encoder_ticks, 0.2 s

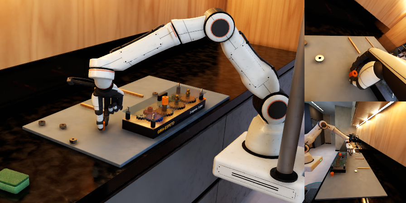R joints -37 34 86 -64 84 89, 631 260 42, 0 0 -100, 50 -86 0, 19, tips 21 44 177, 34 84 179, 9 86 178, -14 57 94, -30 55 85. Torso joints 526. Base. Camera -362 1471 736, 50 -79 -36, -83 -55 5
1628,2429,3022,1325,3005,3062,19,21,44,177,34,84,179,9,86,178,-14,57,94,-30,55,85,526,0,0,2048

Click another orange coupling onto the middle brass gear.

1628,2429,3023,1325,3005,3062,15,22,51,175,33,80,177,9,84,178,-14,57,93,-30,55,84,526,0,0,2048
